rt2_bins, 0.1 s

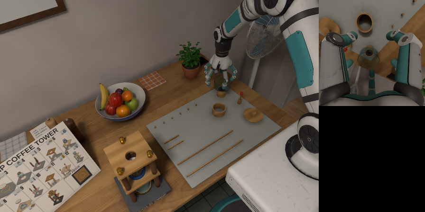R 616 -179 193, -1 1 -100, 95 -31 -1, 114, tips 0 -65 147, 61 -20 147, 38 52 147, -38 53 147, -61 -20 147. Base. Camera -6 464 949, 62 -29 -73, -51 -85 -10

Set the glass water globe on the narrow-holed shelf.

0 135 112 121 128 128 128 71 128 128 128 128 128 128 128 128 128 128 128 128 128 128 128 128 128 128
